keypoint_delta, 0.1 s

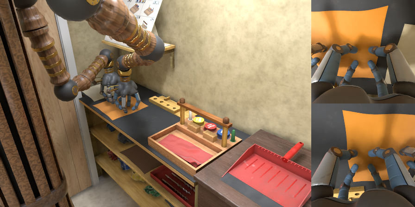R -206 711 1355, -5 100 7, 13 -6 99, 52, tips 0 -36 179, 35 0 179, 0 36 179, -36 0 179. L -301 710 1476, 5 100 -7, -99 6 12, 52, tips 0 36 179, 36 0 179, 0 -35 179, -35 0 179. Base. Camera 1531, -2 46 89, 100 5 0

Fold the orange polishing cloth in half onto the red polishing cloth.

R501502498500500508498501491t500505500i494500500m500495500r505500500 L498502502509500499491501501t500495500i495500500m500506500r506500500 B500500500
